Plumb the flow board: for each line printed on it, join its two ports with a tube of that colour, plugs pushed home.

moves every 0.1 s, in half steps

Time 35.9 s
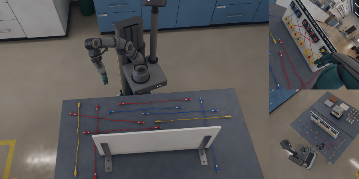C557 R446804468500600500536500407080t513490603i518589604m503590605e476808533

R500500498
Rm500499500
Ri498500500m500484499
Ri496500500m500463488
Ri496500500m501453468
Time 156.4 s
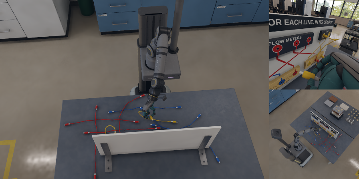C557 R513841415523583450408501460003t514526591i516546592m506538552e537775523

R404600456496538500500
R406600452496538502500
R410602448496540502500
R414600444496540500500
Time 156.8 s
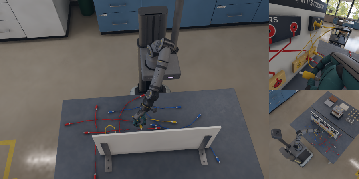C557 R497857407511583445402500480003t514526591i516546592m506538552e541786507

R421598439496538500500
R431592439496534500500
R448578444
R462560452498512500500
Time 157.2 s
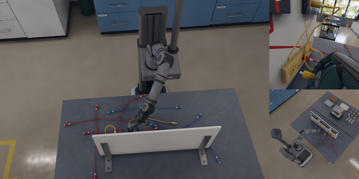C557 R485872398501582442400500499003t514526591i516546592m506538552e540803493

R479538469
hold
R496506494
hold
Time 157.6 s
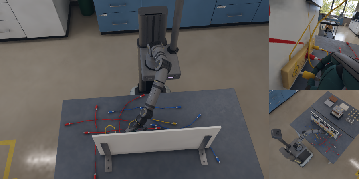C557 R483876394499581442400500501003t514526591i516546592m506538552e537809490

hold
hold
R500498496
R502498490
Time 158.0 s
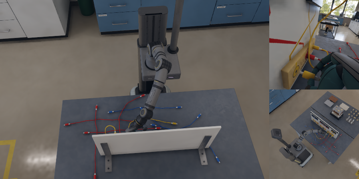C557 R483876393499581442400500501003t514526591i516546592m506538552e537809489

R501498488
R501500486
R501500488500502500500
R501498488498504500500
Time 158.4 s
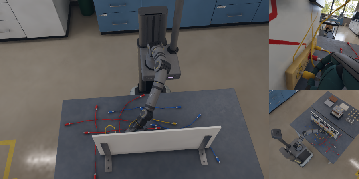C557 R483876391499581442400500501003t514526591i516546592m506538552e536811489

R502498492
hold
hold
hold
R504500494498502500500t504519489i503482487m500500501
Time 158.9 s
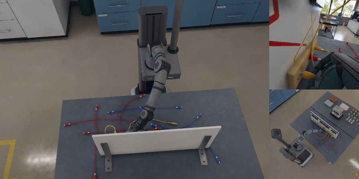C557 R483876391498581441400500503003t514526590i516546592m506538552e536812488

R506500490494506500500t506527481i506476479
R505500488492508498500t506529478i507474475
R507498484492510498500t506530477i507473474
R507498482492510500500
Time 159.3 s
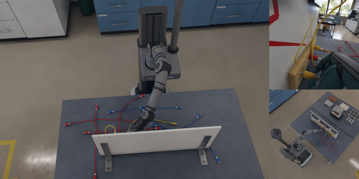C557 R483876390496579439400501507002t513527590i515547592m506538553e537813488

R507498482492510500500m500500499
hold
hold
hold
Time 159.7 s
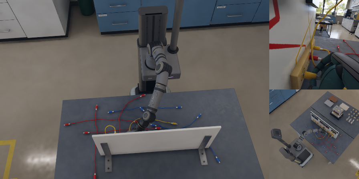C557 R484876390493577437401501512002t511529590i515547592m506538552e538816487

hold
R507498486498502500500
R507498484496504500500
R509498482496506500500
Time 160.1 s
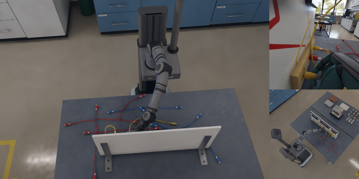C557 R484876389492577436401501513001t511529590i515548592m506538552e538816487

R511498478498506500500
R511498476498504500500
R509500478
R509498482t509527479i508470472
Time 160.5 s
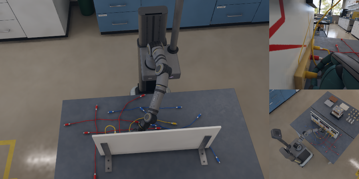C557 R484876388490576436401501517001t510530589i515548592m506538552e538819487

hold
hold
hold
hold
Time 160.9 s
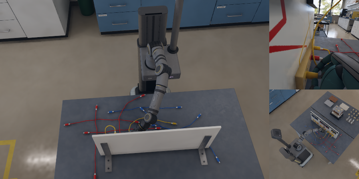C557 R484876388490576436401501517000t508531588i515549592m506538552e537819486

R502498496500488500500
R496498506500478500500t511526481i508471474
R494498508500478500500t509519488i506476482m500500502
Rt506504498i502494495m500498506
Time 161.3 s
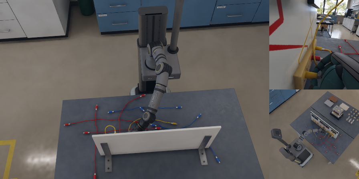C557 R484876388495576435400501509001t510530589i515548592m506538553e538815487

Rt504492502i499509499m500498509
Rt503490502i498512499
Rt503489502i498511499m500499505
Rt501495500i499505500m499500504
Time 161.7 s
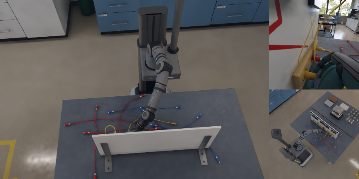C557 R484876389497576435400501506014t514520591i514559591m506536560e538814488

Rt500499499i500501500m499501504
R498500502i500499500
R497490512m500502504
R497474524t500501500
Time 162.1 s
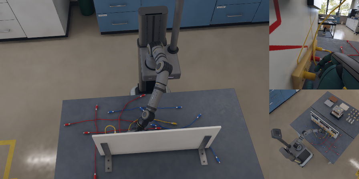C557 R484875389497576435400501506016t514519591i514559591m505536563e539813488

R496450542
R496436556m500500499
R496446548
Rm500500498
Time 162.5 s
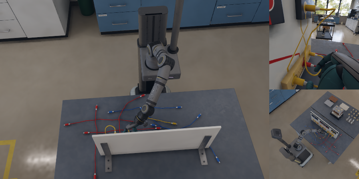C557 R483867396497576435400501506015t514520591i514559591m505537564e542804493

hold
R498496504
hold
hold
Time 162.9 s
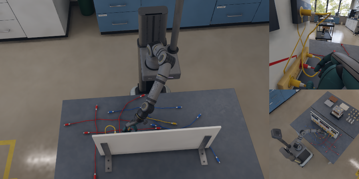C557 R483866398497576435400501506015t514520591i514559591m505537563e542802494

R499492524502490498500
R502484548506478494500
R519474565511462486500t500502499i500498499m500499499
R541468564515450479500t500501500i500499501
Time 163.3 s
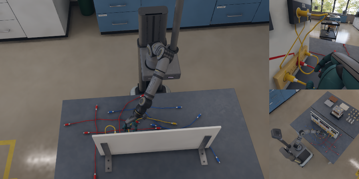C557 R485864405508578438400505494014t514521590i514558591m505537562e540794499

R572466543515442477500t500503499i500497499
R601462520511438476500t500499500i500500501
R622464501507436478500t500499500
R634470494503438478500
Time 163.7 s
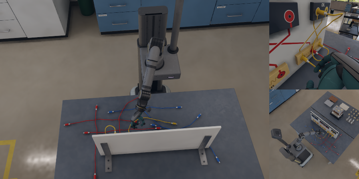C557 R501859409536579450409519464013t514521590i514558592m505536562e526782510

R640478498497440480500
R640488508493442482500
R637502526487444485500
R632512542484446489500
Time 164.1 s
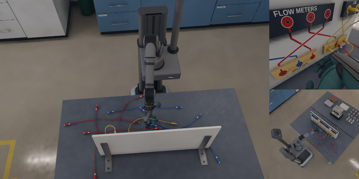C557 R523858411556573462426524437014t514521590i514558592m505536562e518780515

R625524561482446493500
R615536573478446497500
R604550582476446499500
R592562584472444501500
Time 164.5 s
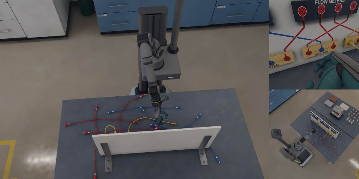C557 R542865423566569472448516416014t514521590i514558592m505536562e508780518

R577578579470444505500e409556482
R565590567472444507500e414574466
R546594548478454505500e430580457
R529588529486468503500e444580456
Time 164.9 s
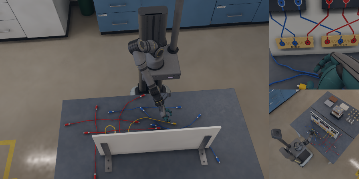C557 R551878433570569482473502404014t514521590i514558592m505536562e495789514

R515562515494482500500e465558469
Re481534483
hold
hold
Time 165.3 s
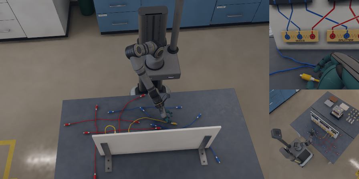C557 R553884435571568484479500402014t514521590i514558592m505536562e491797510

R498502500
hold
R500502498
R507506488
R515514477
R523520471
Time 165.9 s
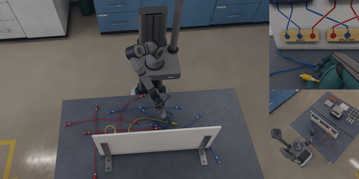C557 R553885434571568485479500402014t514521590i514558592m505536562e491798509

R523524469
R517530477
R509534486498500500500
R502534494
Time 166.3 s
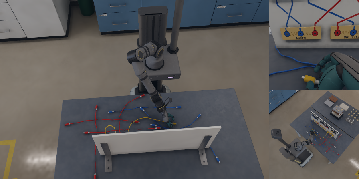C557 R556890430571568485479500402014t514521590i514558592m505536562e493802504

R502526498
R500516500
R500508500
Rm500501501
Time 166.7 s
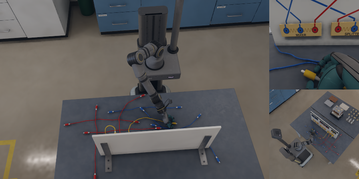C557 R557893429571568484479499402014t514521590i514558592m505536561e493804502

Rt500502500i500497500
Rt501505500i501495500
Ri501495500m500500501
Ri500495500
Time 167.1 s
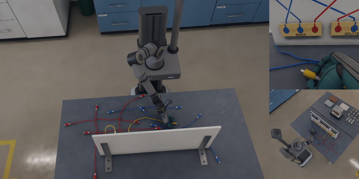C557 R556893429571568484479499402008t515524590i515554592m505537561e493805502

Rt500502500i500495500
Ri501495500
Rt500502500i501495500
Rt500501499i501496498
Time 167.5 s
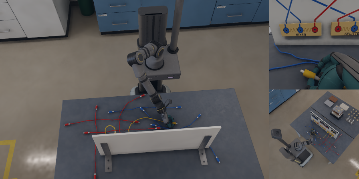C557 R557893429571568484479499402004t515526591i515549593m505536562e493805502

Rt501508496i502491494m500500499
Rt501514493i502486491m500500497
R500498500t502515493i503485491
R500486500m500500497
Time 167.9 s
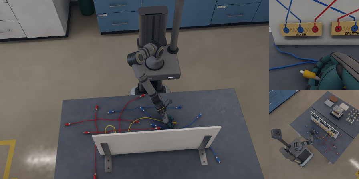C557 R557893429571568484479500402003t515527590i517547591m505537560e493805502

R500468500t502515493i502486492
R500438500m500500497
R500414500t502516492i503486491
R498398500
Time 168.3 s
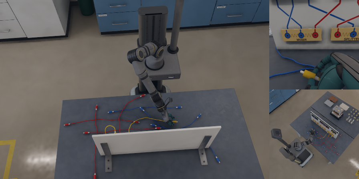C557 R557886429571568484479499402002t515527590i515547591m505537556e494799506

R500392500m500500498
R500388500
R500394500
R500422500m500501498
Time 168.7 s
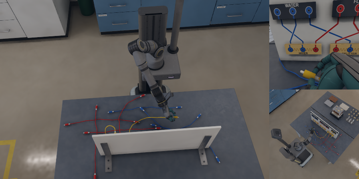C557 R557868429571568484479499402002t514527590i516547591m505537555e495789515

hold
hold
hold
hold
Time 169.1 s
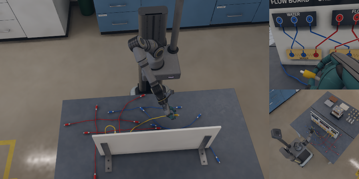C557 R557863429571568484479500402003t514527590i516547591m505538553e495787518

hold
B501497500
B502488500
B504474501
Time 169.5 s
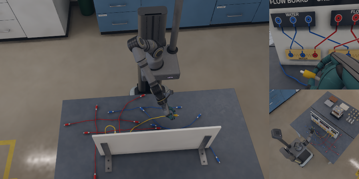C557 R554863429571568484479499402003t514527590i516547591m505538553e494787517

B506460501
B508450502
B509443502
B509438502
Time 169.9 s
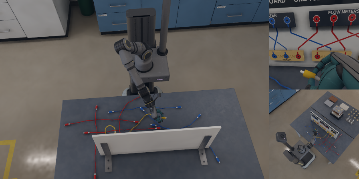C557 R533863424571568484479499402003t514527590i516547591m505538553e474787513

B509437502
B509440502
B509447501
B507456501
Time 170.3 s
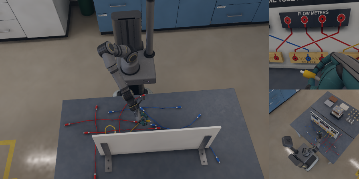C557 R509863419572568485480500402003t514527590i516547591m505538553e449787507

B505467501
B503481501
hold
hold
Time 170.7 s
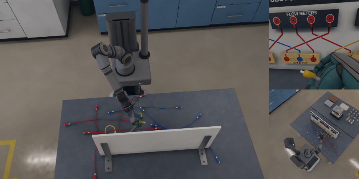C557 R503863417572568485480500402003t514527590i516547591m505538553e440787505

hold
hold
hold
hold
hold
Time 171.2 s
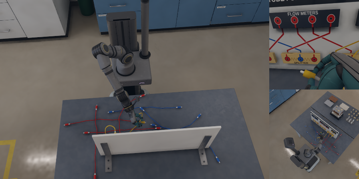C557 R503863417572568485480499402003t514527590i516547591m505538553e440787505

R493478512502500496500
R483456527506500492500
R468426537513504485500
R456404538521510479500
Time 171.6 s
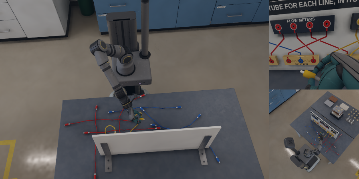C557 R500856421575565487479505402003t514527590i516547591m505538553e437786510

R441388525527524479500
R432380509533538481500
R423384489535550486500
R419392473538554492500
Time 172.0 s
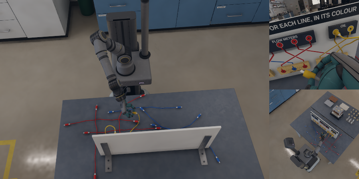C557 R489837422577560482461524411003t514527590i516547591m505538553e437781525

R412404460538556498500
R406414450538556506500
R402430446535558515500e579474469
R400444448529560521500e560488457
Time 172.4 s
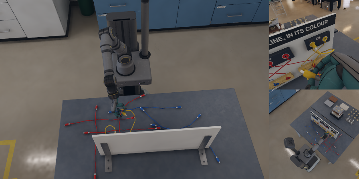C557 R474825415568568472435538434003t514527590i516547591m505538553e451774525

R400468454523560529500
R404490460518560535500
R412512462512560540500
R422528463506560542500
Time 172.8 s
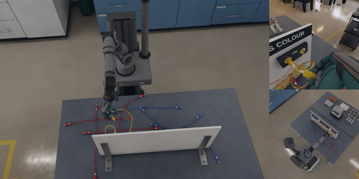C557 R459824408544581461412530463003t514527590i516547591m505538553e456774517

R436540459502560544500
R448548452496556544500
R466552445490548542500
R477552439486538537500
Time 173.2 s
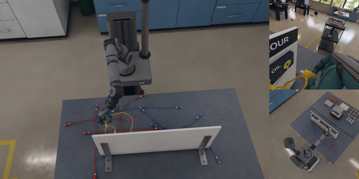C557 R449830400512586451401509491003t514527590i516547591m505538553e459778507

R489546438489524526500
R496538442
R498526460
R499516478
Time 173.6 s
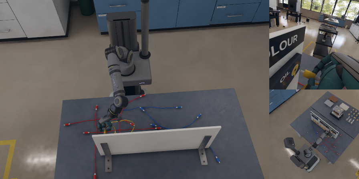C557 R448836392501585448400500498003t514527590i516547591m505538553e460784496

hold
hold
hold
hold
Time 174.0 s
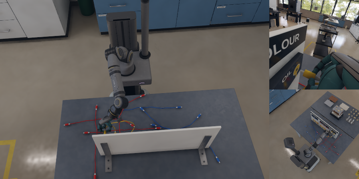C557 R448837392501585447400500498003t514527590i516547591m505538553e460785495

R500500494
R501500488
R501500484
R501500484
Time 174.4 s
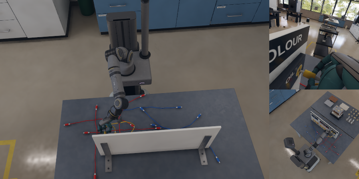C557 R448837390501585447400500498003t514527590i516547591m505538553e461786494

R499500488498502500500
R502498490496504500500
R502498492
hold
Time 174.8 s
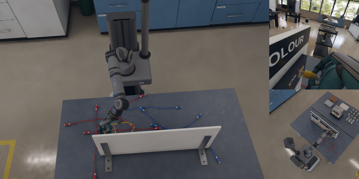C557 R448837389500584446400500500003t514527590i516547591m505538553e461787493

hold
hold
R502500492496504498500t504518490i504483488
R503500488494508498500t506526482i506477480
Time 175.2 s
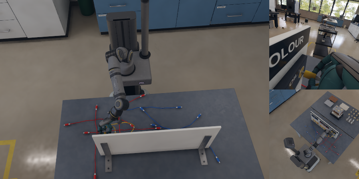C557 R448836389499584445400500501002t513527590i515547591m505538553e461788492

R503500486490510498500t507529478i507475476
R505500484490512500500i507474476e503514486
R505500482488512501500t507529478
R505500480488512501500
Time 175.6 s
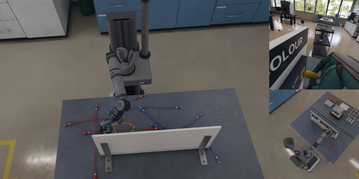C557 R449836388496581441400500508001t512529589i515548591m505538553e462789491

R505500482
hold
R505500486498502500500i507472475
hold
